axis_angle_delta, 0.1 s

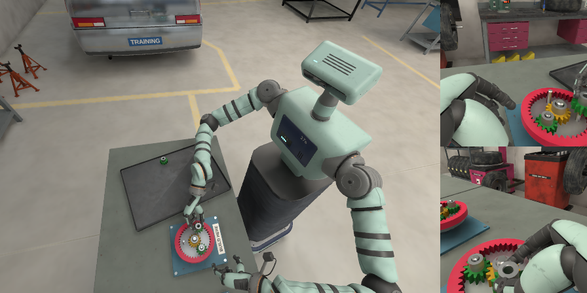R 530 80 108, -11 72 -69, 99 15 0, 6, tips 13 28 104, 13 55 105, 6 38 53. L 505 230 149, -9 -70 -71, -99 12 0, 40, tips 12 -3 104, 13 -75 106, 5 -36 62. Base. Camera 626 301 878, -34 -53 -77, -89 46 8

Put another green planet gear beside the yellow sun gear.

right position: 0.0 0.0 -1.7; rotation: -0.05 0.06 1.00 1.0; gripper: 0.0; thumb: 0.2 0.9 -0.3; index: 0.1 -0.9 -0.2; middle: 0.0 0.0 0.0
left position: 0.0 0.0 0.0; gripper: 4.0; thumb: 0.0 -0.1 0.0; index: -0.1 -0.1 0.0; middle: 0.0 0.0 0.0
base: 0.0 0.0 0.0
